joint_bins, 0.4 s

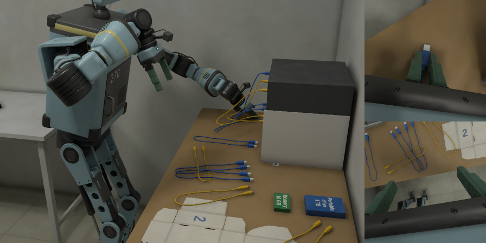R joints 107 67 -60 131 -86 104 -118, 372 -300 1215, 39 0 -92, 0 -100 0, 110. L joints 64 32 -68 74 14 -75 86, 630 330 868, 55 44 -71, 63 -78 0, 13. Torso joints 501. Base. Camera 750 -1577 1632, -22 89 -39, 97 24 -2

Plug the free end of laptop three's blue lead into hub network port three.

128 128 128 128 128 128 128 255 131 145 132 159 137 128 109 0 128 128 128 128
